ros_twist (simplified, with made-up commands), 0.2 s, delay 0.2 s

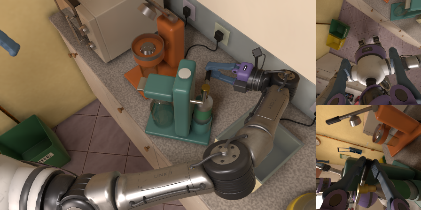R 475 -538 284, 35 92 -18, 0 -19 -98, 15. L 303 -51 554, 0 0 -100, 0 -100 0, 100. Camera -29 -489 945, 48 13 -87, 12 -99 -9

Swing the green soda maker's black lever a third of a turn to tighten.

right_twist: {linear: {x: -0.016, y: -0.035, z: 0.012}, angular: {x: 0.00, y: 0.00, z: 0.00}}
right_gripper: {position: 0.042}
left_twist: {linear: {x: 0.000, y: 0.000, z: 0.000}, angular: {x: 0.00, y: 0.00, z: 0.00}}
left_gripper: {position: 0.100}
